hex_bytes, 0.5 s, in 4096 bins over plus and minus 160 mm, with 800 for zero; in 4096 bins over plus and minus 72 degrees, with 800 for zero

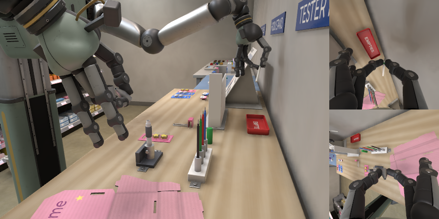R -72 82 388, 51 76 41, -14 54 -83, 6, tips 0 -12 144, 23 85 143, 0 12 146, -23 87 141. L 333 89 861, 32 91 -28, 70 -42 -57, 0, tips 0 10 144, 23 -78 145, 0 -8 146, -23 -78 145. Camera 1134, -1 27 96, 100 3 0

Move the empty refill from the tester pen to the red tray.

800800800800800800FFF8008008008008008008008008008008008008447F283D8047FC7D9FFF800800800800800800800800800800800800
